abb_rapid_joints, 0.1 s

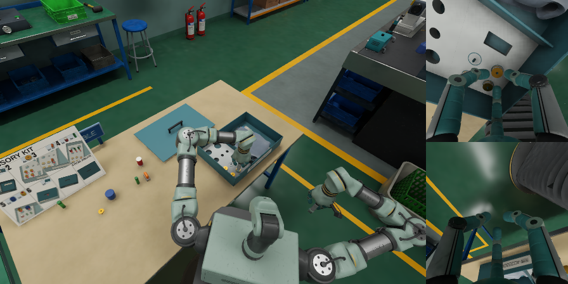R joints 97 64 -74 136 -118 129 118, 330 -282 149, 0 0 -100, 1 100 0, 27, tips 0 -21 146, 19 11 147, -19 11 147. L joints 102 21 -104 94 -109 95 -21, 511 73 64, 0 0 -100, 46 -89 0, 32, tips 0 24 146, 21 -12 147, -21 -12 146. Torso joints 259. Base. Camera -182 113 1062, 63 11 -77, 23 -97 5
T_ROB_R: MoveAbsJ [97.4,64.0,-74.4,135.7,-118.3,129.0,118.5], vmax, fine, tool0;
T_ROB_R: g_MoveTo 26.7;
T_ROB_R: Set_thumb [0.0,-20.9,146.5];
T_ROB_R: Set_index [18.5,10.5,146.6];
T_ROB_R: Set_middle [-18.9,11.0,146.9];
T_ROB_L: MoveAbsJ [101.6,21.4,-104.1,93.8,-108.5,95.1,-21.3], vmax, fine, tool0;
T_ROB_L: g_MoveTo 31.6;
T_ROB_L: Set_thumb [0.0,23.7,146.5];
T_ROB_L: Set_index [20.7,-11.8,146.9];
T_ROB_L: Set_middle [-20.7,-11.9,146.5];
Set_torso [259.1];
Set_base [0.0,0.0,0.0];

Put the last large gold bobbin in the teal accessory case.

T_ROB_R: Set_thumb [0.0,-20.7,146.5];
T_ROB_R: Set_index [18.7,10.5,146.6];
T_ROB_R: Set_middle [-18.8,11.0,146.9];
T_ROB_L: MoveAbsJ [101.9,21.6,-104.1,93.9,-108.3,95.3,-21.5], vmax, fine, tool0;
T_ROB_L: g_MoveTo 31.2;
T_ROB_L: Set_thumb [0.0,22.9,146.5];
T_ROB_L: Set_index [20.6,-11.7,146.9];
T_ROB_L: Set_middle [-20.1,-12.3,146.6];
